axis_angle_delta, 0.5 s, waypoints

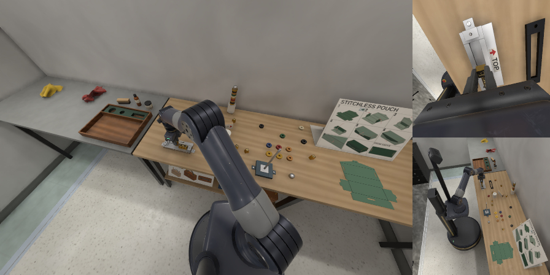R 430 463 66, -1 0 -100, 100 -2 -1, 17. Base. Camera 13 173 745, 58 14 -80, 24 -97 0

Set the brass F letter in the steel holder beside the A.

position: 0.1 -0.2 -2.1; rotation: 0.16 -0.99 0.01 0.4; gripper: 0.0
base: 0.0 0.0 0.0
